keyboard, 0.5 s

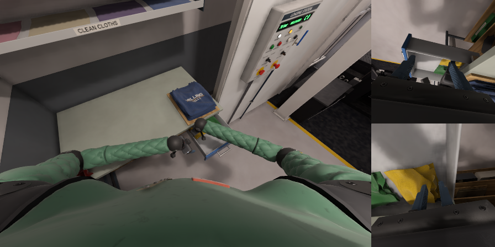R 81 916 469, -10 98 19, -79 4 -61, 26. L 29 808 315, 43 86 26, -53 0 85, 80. Base. Head 0 58. Camera 1665, 0 85 52, 100 0 0

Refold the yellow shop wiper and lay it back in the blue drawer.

R> a2 f6 s4 k1 j1 x2
